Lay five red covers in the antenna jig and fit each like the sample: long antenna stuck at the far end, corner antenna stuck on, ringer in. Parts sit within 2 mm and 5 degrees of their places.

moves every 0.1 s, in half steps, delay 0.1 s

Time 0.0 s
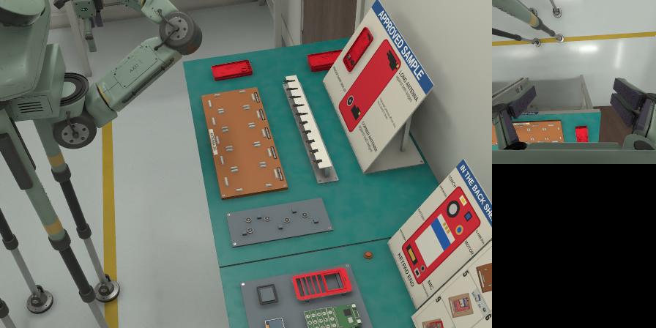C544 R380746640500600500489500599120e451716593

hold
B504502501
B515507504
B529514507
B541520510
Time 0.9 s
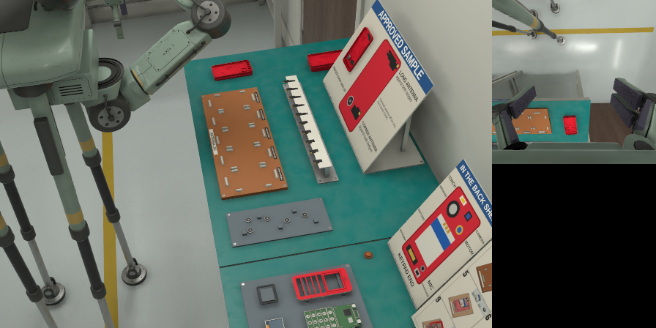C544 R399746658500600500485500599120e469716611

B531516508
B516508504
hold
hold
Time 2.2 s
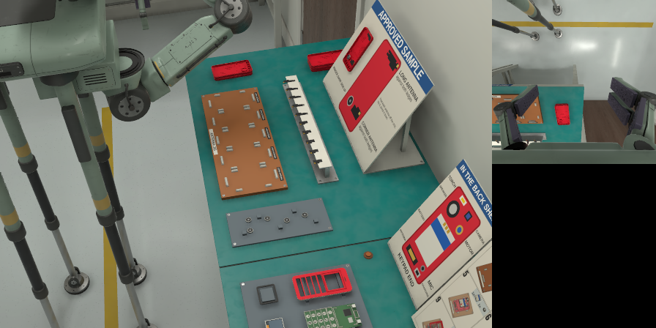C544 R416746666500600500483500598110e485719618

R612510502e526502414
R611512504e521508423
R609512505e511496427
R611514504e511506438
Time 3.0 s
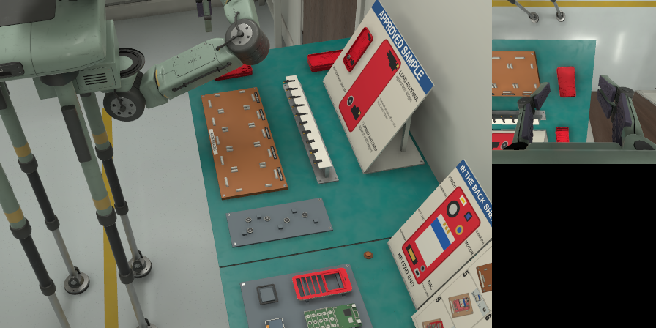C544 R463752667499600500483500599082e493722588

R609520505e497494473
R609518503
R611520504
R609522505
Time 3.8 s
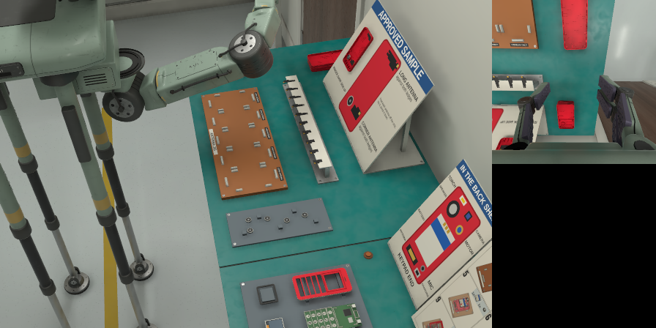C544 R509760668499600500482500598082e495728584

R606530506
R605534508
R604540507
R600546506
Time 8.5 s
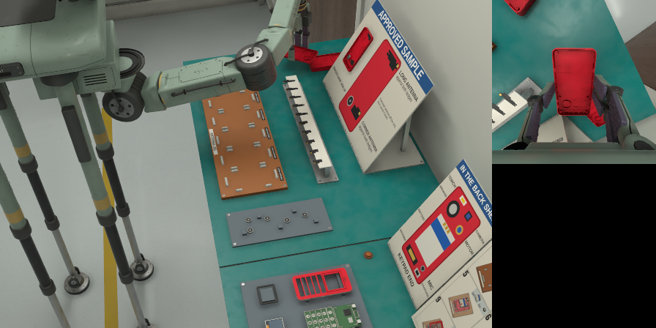C544 R527781665501600500550499587064e497737582

R453496471499540502500
R457496466499540502500
R458496462501540503500
R462498459501540503500
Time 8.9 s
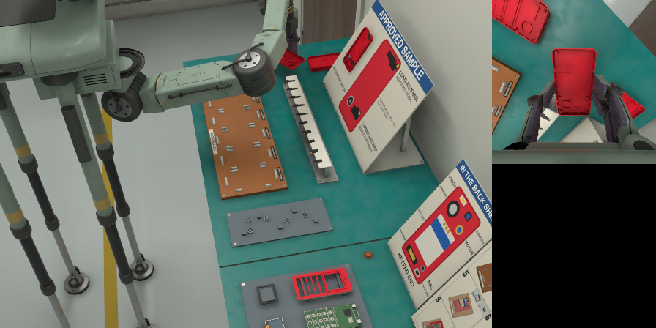C544 R518780660501600499570500571064e496735573

R465498456499540502500
R469498455499538502500
R472500454500538500500
R475500451500540500500
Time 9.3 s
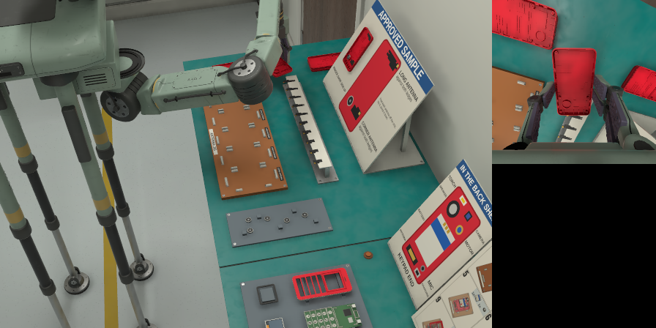C544 R510779650500600500589500545064e493733562

R476500447499540502500
R478500448499540502500
R480500448499540502500
R483500447499540502500e477498451
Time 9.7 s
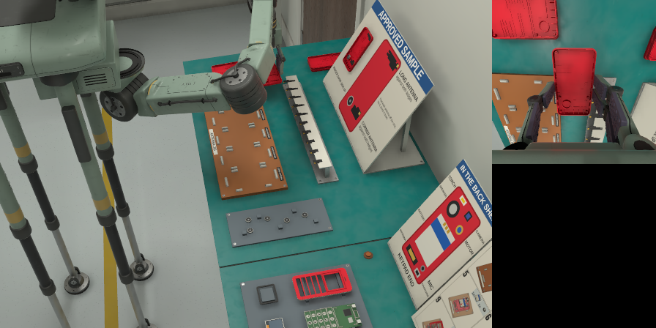C544 R505780641500600500598500521064e489731551

R485502446499538502500
R485504446500538500500
R485502446498540499500
R485500446498538499500
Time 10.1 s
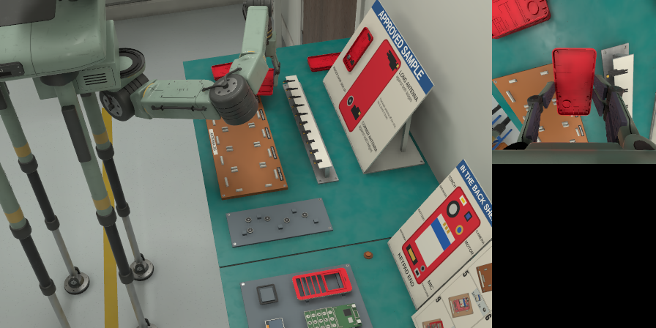C544 R501780628500600500599500488064e483730540

R487502447499538502500
R487504447499538502500
R487504447500540500500
R487504447500540500500
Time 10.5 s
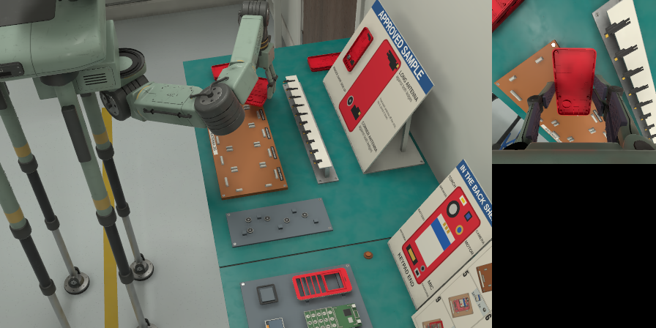C544 R498780616500600500592500460064e475728530

R488504445500538500500
R486504444499540502500
R483504445499540502500
R485504448500538500500
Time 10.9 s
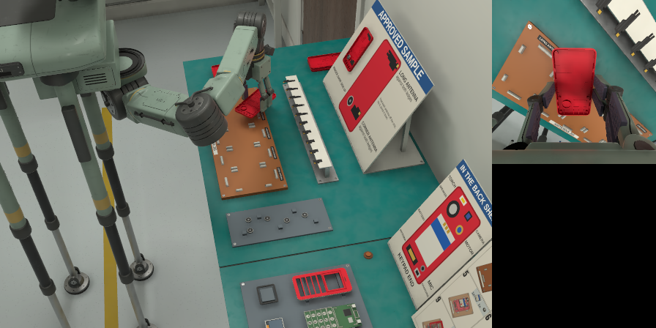C544 R495781605500600500576500435064e465727520

R483506447500540500500
R480506448500540500500
R478508448499540502500
R475510451499538502500
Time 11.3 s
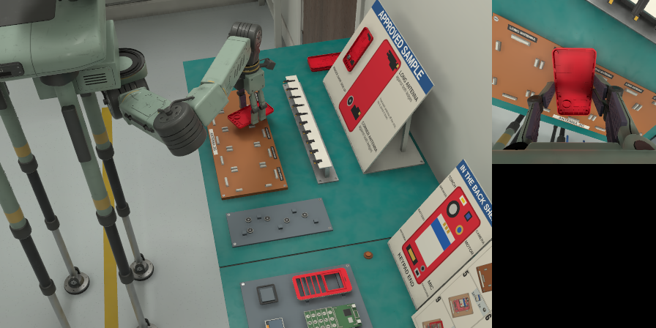C544 R492782595500600500557500418064e453727512

R474512453500538500500
R473516456498538499500
R476518466497536501500
R488520481499522502500
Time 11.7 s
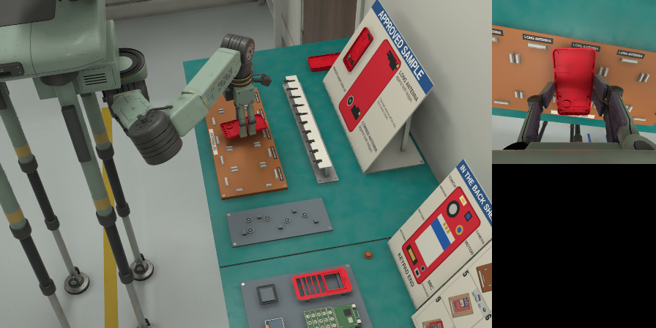C544 R487785585500600501531501405064e440726505

R496520494
R500512500
hold
R500500500
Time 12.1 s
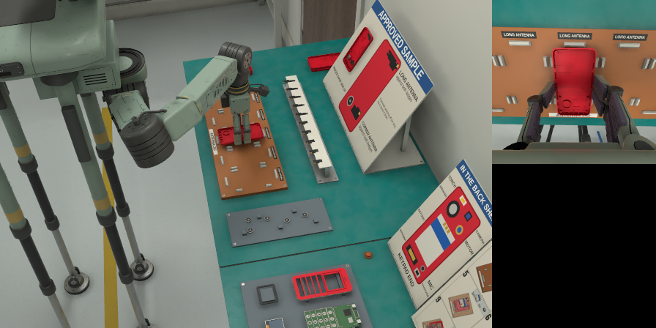C544 R484789581499600500519500402064e437727504

hold
hold
R500504500501502498500
R497508501
R497510501
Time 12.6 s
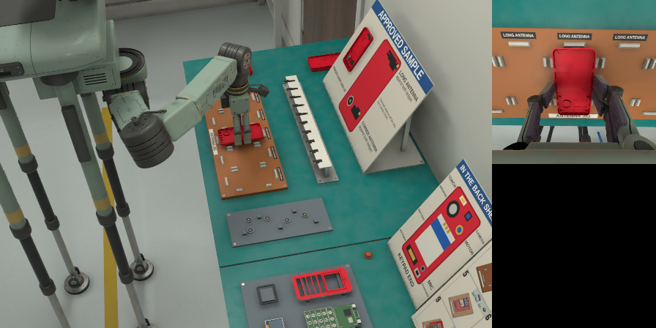C544 R484789581500600500518500402064e437727504

R499510502
R500508500
R498508499500500500510
R498504499500500500507
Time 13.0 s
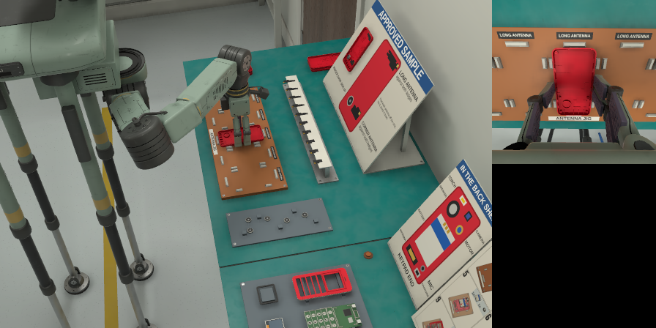C544 R484791581500600501517501402064e437728504

hold
hold
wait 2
R503484503500492500500
R507470509500484500511
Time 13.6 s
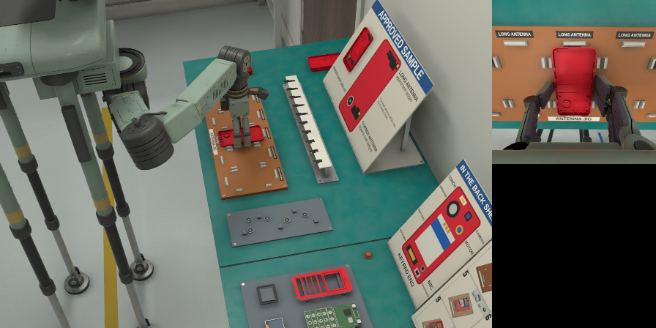C544 R484791581500600500517501402071e437728504

R515468522498474499500
R524478534498466499500
R528484542499462502500
R526488545501460503500
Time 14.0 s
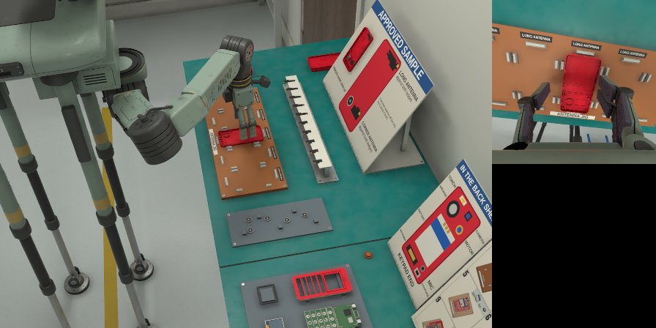C544 R487786586500600500535500406082e443726507

R524490547500460500500
R524492547501462498500
R525494549501460498500
R523496549500460500500
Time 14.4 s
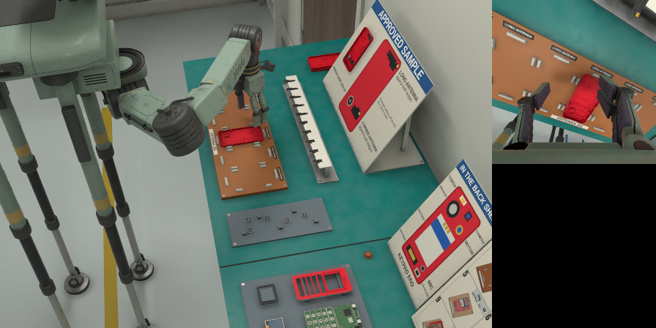C544 R492783594500600500557500418082e455727513

R521496548500460500500
R519494549500462500500
R519496549500462500500
R519496549501460498500
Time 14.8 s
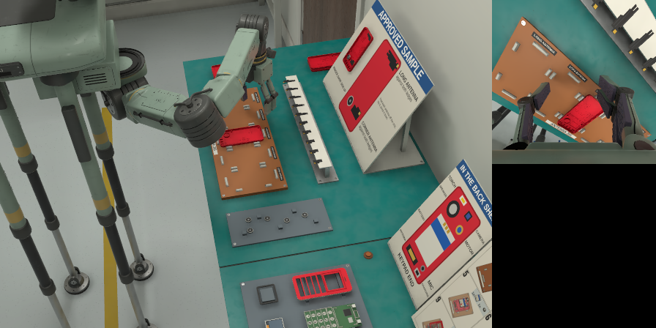C544 R496782604499600499579500438082e467728521

R519498549501460498500
R518498551500462500500
R518498551502462501500
R518498551502460501500
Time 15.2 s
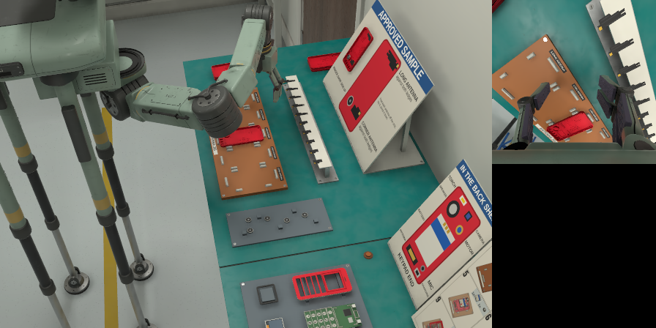C544 R500782615500600499593500463082e476729530

R519498549501460498500
R521498550501460498500
R521498550500462500500
R521500548500462500500
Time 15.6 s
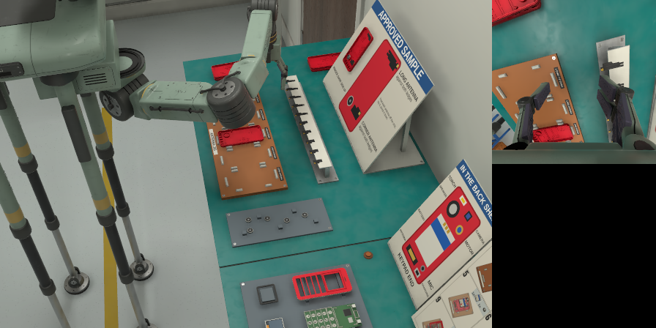C544 R505781627500600500600500496082e483731540

R521500548501460498500
R523500549501460498500
R523500549500460500500
R526500547500460500500
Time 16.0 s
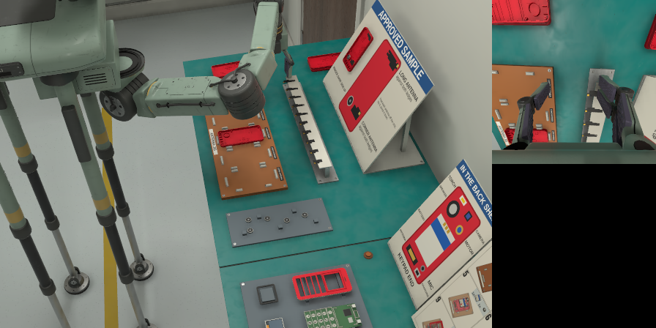C544 R510781637500600500597500524082e489733550

R527500544501462498500
R529500544501462498500
R531502543501462498500
R532502541500462500500
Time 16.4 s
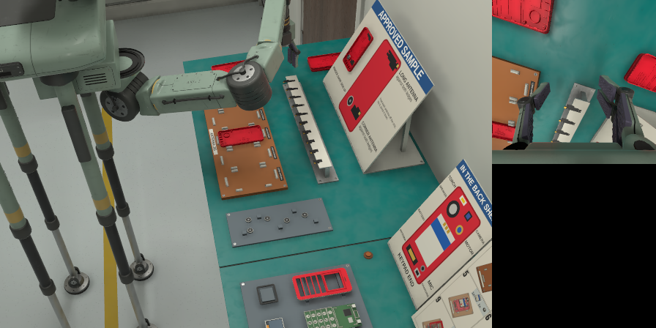C544 R515781647500600499586500552082e494734561

R535502540500460500500
R537502539501460498500
R540502537503460499500
R540502536502460501500
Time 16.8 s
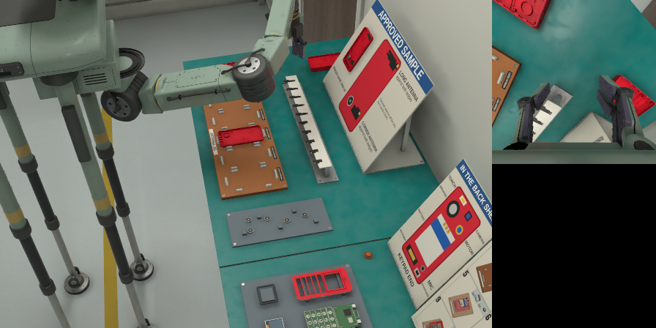C544 R523782655500600499567501574082e496736571

R544504533501460498500
R545504529501460498500
R546504525501462498500
R548504521501462498500
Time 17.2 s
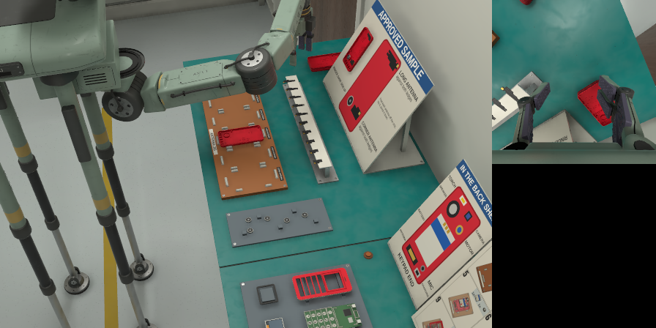C544 R532782662500600500543500590082e498738581

R548504519501460498500
R549504517501460498500
R552506516501460498500
R551510512500460500500
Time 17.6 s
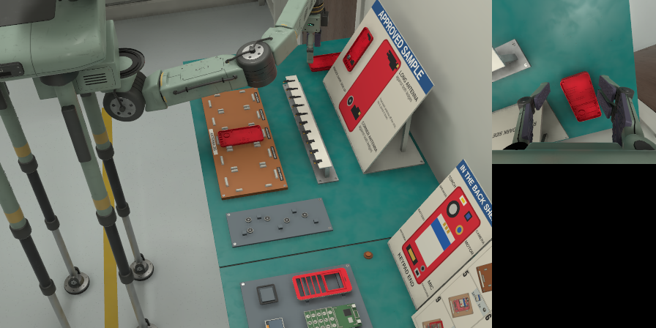C544 R541783666500600500519500598082e498739590

R550512509499462497500
R546514508499464497500
R530514504501474498500
R513516500501486498500
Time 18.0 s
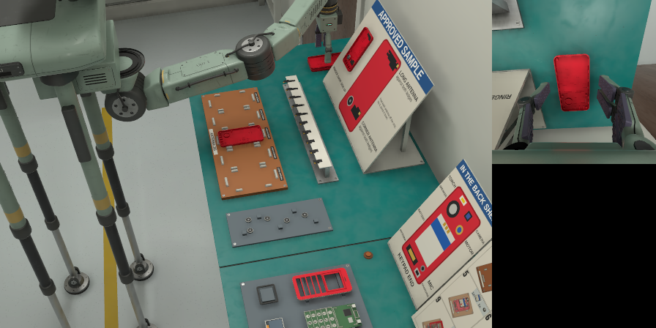C544 R551785669500600500490500600082e497740600

hold
R500504500
hold
hold
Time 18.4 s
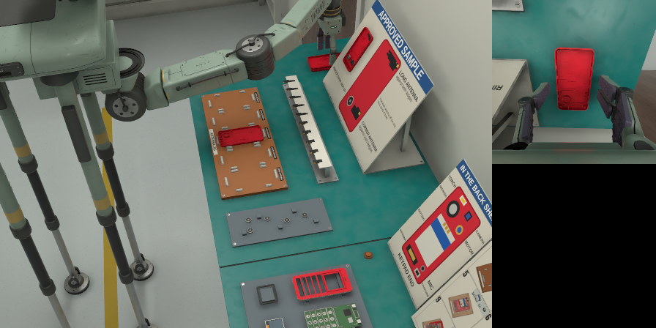C544 R554788669500600500481500598082e497742600

hold
R500508500500502500500
R498514499500504500500
R498518499
R500514500500502500500
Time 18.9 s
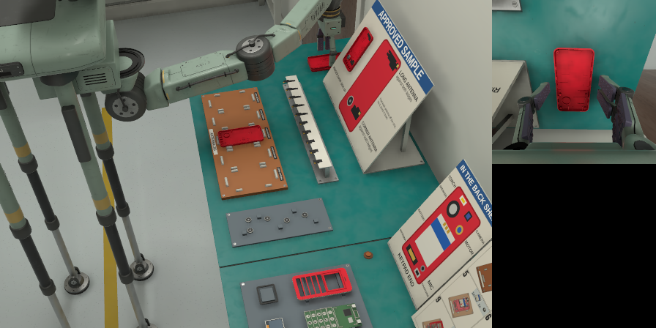C544 R554789669500600500482500598082e497742600

R500510500
hold
hold
hold
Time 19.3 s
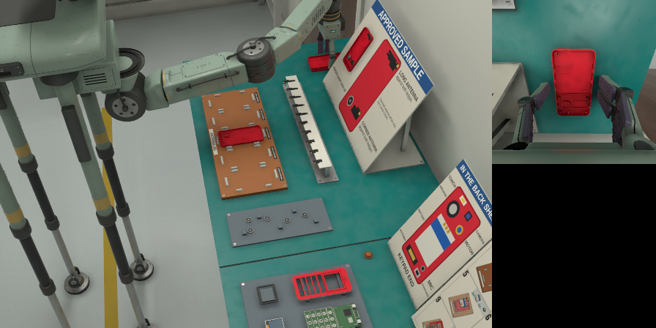C544 R554791669500600500483500599082e498743599

R500500500500500500476
hold
hold
hold
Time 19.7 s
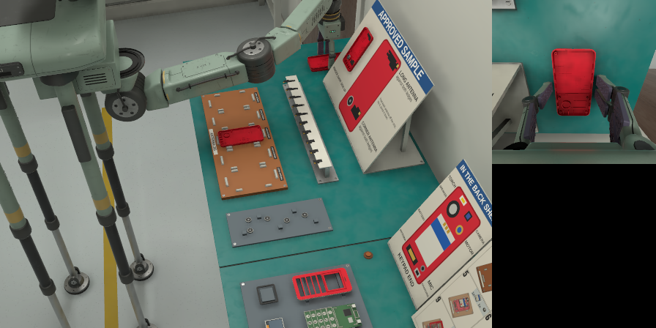C544 R554791669500600500483500599074e498743599

hold
hold
hold
hold
R500500500500500500490
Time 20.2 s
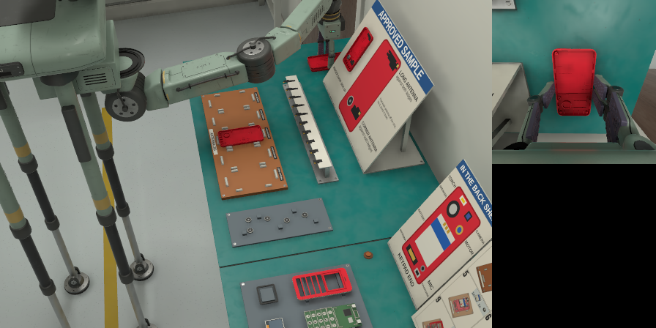C544 R554791669500600500483500599064e498743599

hold
hold
hold
hold
R491484501500510500500
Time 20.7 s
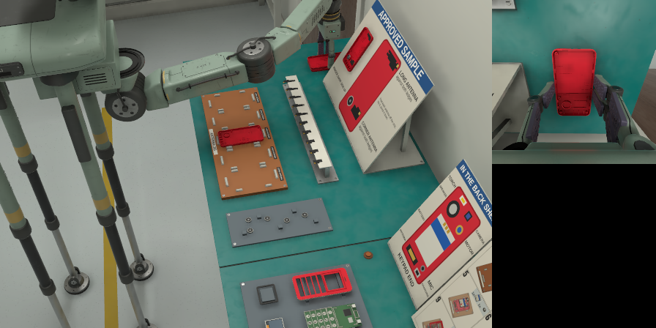C544 R554791669500600500483500599064e498743599

R481468500500520500500
R463464497500530500500
R446472496502536501500
R437480497501540503500
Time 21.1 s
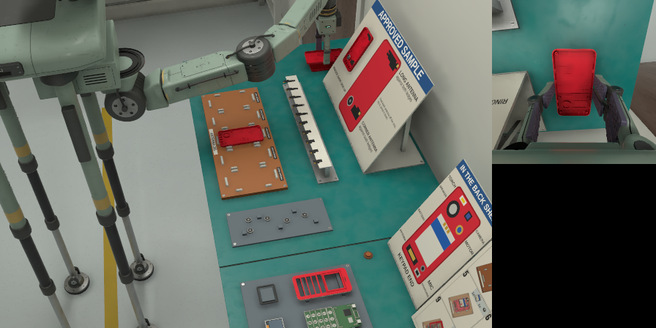C544 R550786669501600500496500600064e498741596

R436482494499540502500
R435486492499540502500e502498465
R434488487499540502500
R436490484501540503500
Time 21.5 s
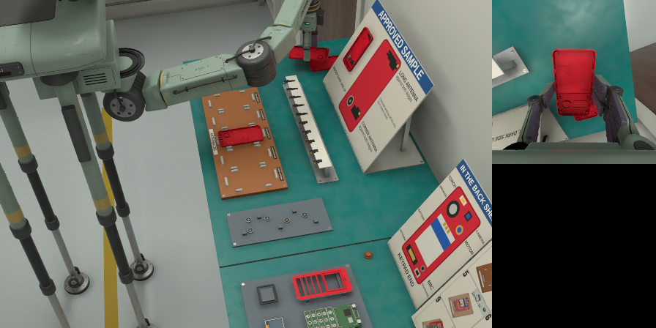C544 R536782668501600500525500597064e498739587

R436490482499540502500
R438492478499540502500
R439492474499540502500
R443494469501540503500
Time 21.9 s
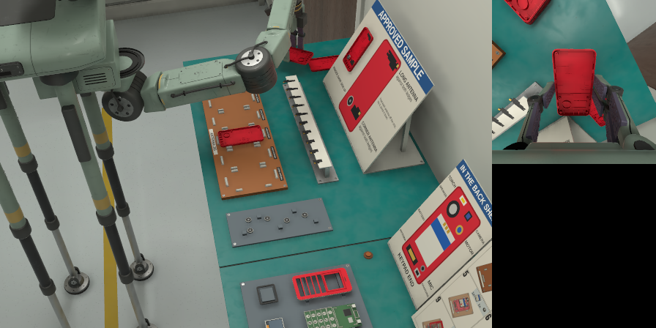C544 R523780664501600500551500586064e497737579

R445494463501540503500
R449494458499540502500
R452494455499538502500
R459498449499540502500
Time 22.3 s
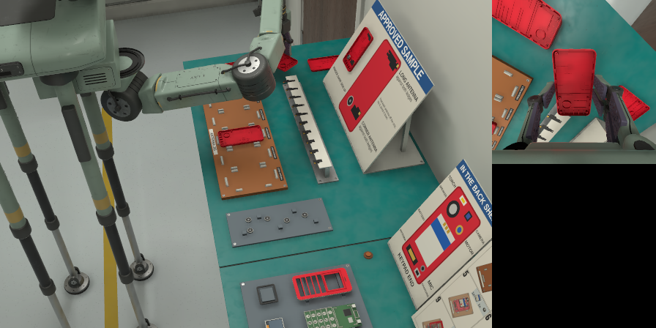C544 R513779657501600500572499570064e496735569

R464498447499540502500
R468498442499540502500
R471498439499540502500
R479498439499538502500
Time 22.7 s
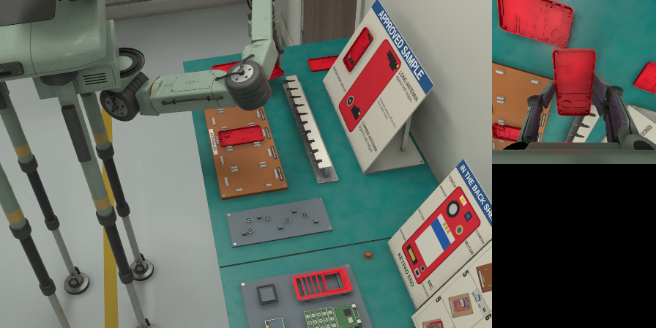C544 R504779647500600500589500546064e492733557

R482500436500540500500
R485500435500540500500
R487500434499540502500
R491502435499538502500
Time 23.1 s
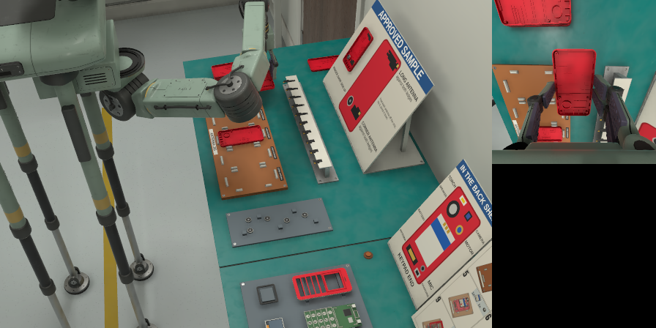C544 R499779633501600500598499519064e485731543

R493502436500538500500
R494502434500538500500
R496502435499538502500
R498502434499540502500
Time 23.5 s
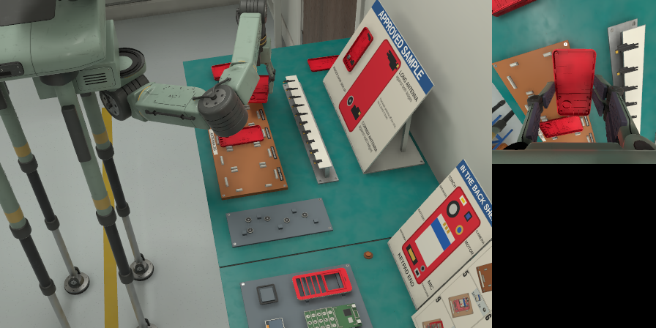C544 R497779620501600501599499490064e477731530

R498502435500540500500
R496504435498538499500
R498504435497538501500
R498504434499540502500
